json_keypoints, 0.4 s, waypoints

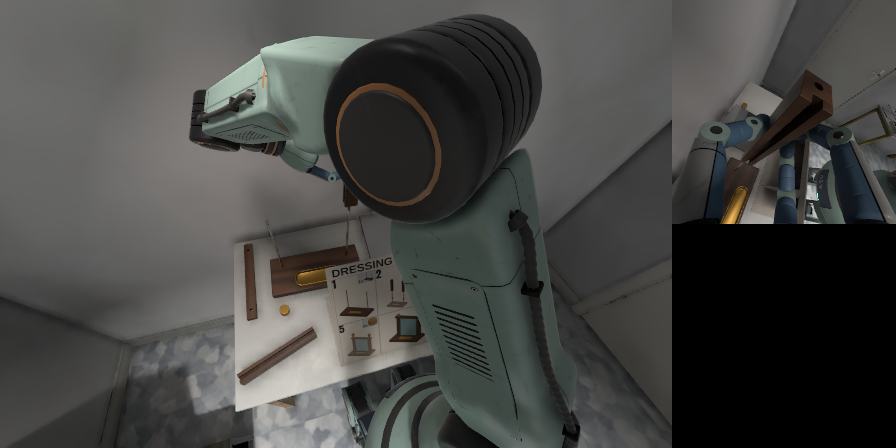R 436 31 424, -5 -89 -45, -100 5 0, 18, tips 0 -26 146, 8 10 142, -8 9 142. Base. Camera 45 188 758, 58 -18 -80, -30 -96 0
{"arm": {"points": [441.8, 138.4, 477.5, 455.2, 30.3, 423.8, 417.4, 32.1, 424.0], "thumb": [0.0, -25.7, 145.8], "index": [8.4, 9.5, 142.1], "middle": [-8.2, 9.2, 142.5]}, "base": [0.0, 0.0, 0.000]}

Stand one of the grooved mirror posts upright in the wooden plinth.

{"arm": {"points": [442.6, 146.7, 467.4, 448.3, 38.8, 413.9, 425.2, 40.0, 414.0], "thumb": [0.0, 6.1, 127.1], "index": [10.3, -10.6, 136.9], "middle": [-7.4, -12.9, 135.1]}, "base": [-0.7, 0.3, 0.000]}
